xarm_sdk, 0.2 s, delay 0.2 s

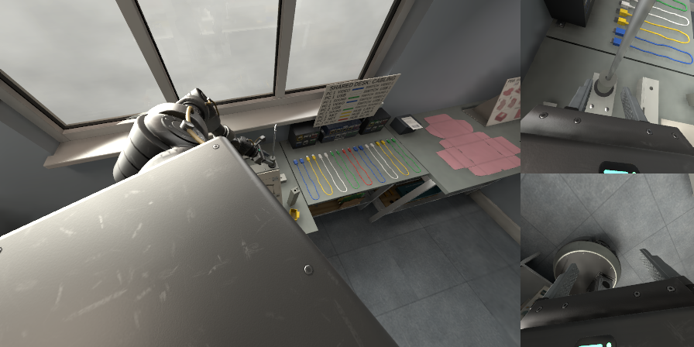R 60 -401 654, 0 0 -100, -71 -71 1, 110. L 484 531 829, 66 -22 -72, -32 -95 0, 52. Base. Head 55 57. Camera 91 58 1610, 32 45 -84, 82 -58 0
right.set_servo_cartesian([59.6, -401.1, 653.7, 179.7, 0.1, -45.0])
right.set_gripper_position(850)
left.set_servo_cartesian([484.2, 531.4, 829.3, -179.9, -43.8, -18.8])
left.set_gripper_position(399)
base.move(0.0, 0.0, 0.0)
head.move(54.9, 56.6)

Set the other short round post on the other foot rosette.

right.set_servo_cartesian([59.4, -401.2, 653.6, 179.7, 0.1, -45.0])
left.set_servo_cartesian([401.2, 528.5, 848.2, -180.2, -33.3, -8.4])
